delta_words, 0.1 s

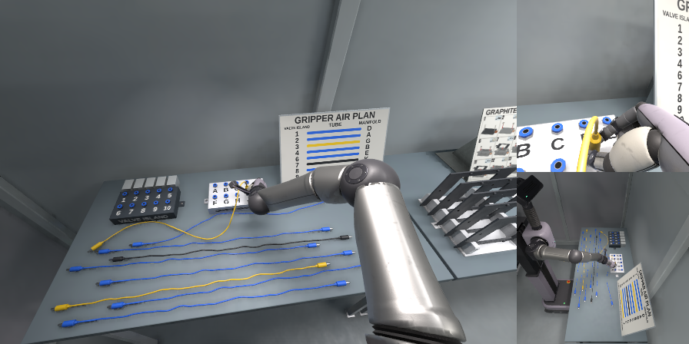R -39 602 493, -51 78 36, 55 -2 83, 3, tips 12 29 104, 13 51 106, 5 38 54, -8 36 48. Base. Camera 676, 0 72 70, 100 0 0

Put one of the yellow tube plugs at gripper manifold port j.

R right 1 down 5 close 3t501508498i501493498m500500500r500500500 B500500500
